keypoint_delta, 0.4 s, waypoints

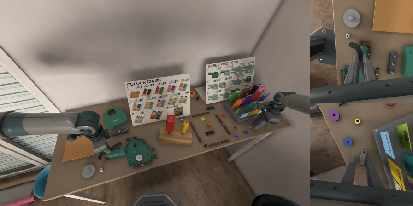R 660 734 441, 0 100 0, 23 0 97, 27. L -243 654 250, -1 100 0, -44 -1 90, 13. Base. Camera 768, 0 76 66, 100 0 0

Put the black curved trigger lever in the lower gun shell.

R500500500 L548543459508500489496500511 B500500500
